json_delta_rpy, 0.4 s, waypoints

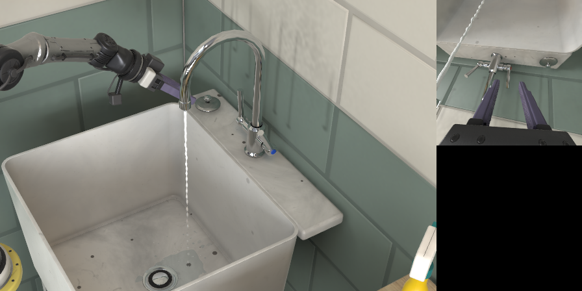R 497 -293 470, 41 -65 -64, 79 61 -10, 40. Camera -808 -676 1443, 75 17 -64, 24 -97 1

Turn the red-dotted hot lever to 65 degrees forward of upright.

{"arm": {"position": {"x": 70.3, "y": -89.6, "z": -10.7}, "rotation": {"roll": -0.7, "pitch": 0.2, "yaw": -0.5}}}
